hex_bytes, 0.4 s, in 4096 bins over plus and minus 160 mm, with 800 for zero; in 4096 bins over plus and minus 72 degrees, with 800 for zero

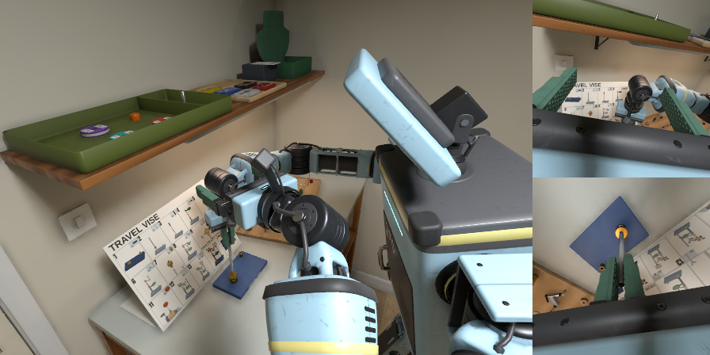R -137 590 682, 0 100 0, -83 0 -55, 9. L -74 255 461, -63 7 77, 78 -1 63, 110. Base. Camera 782, -2 48 88, 100 4 0

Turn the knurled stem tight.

8087FB803803802D86FFF800800800800800800000800800800
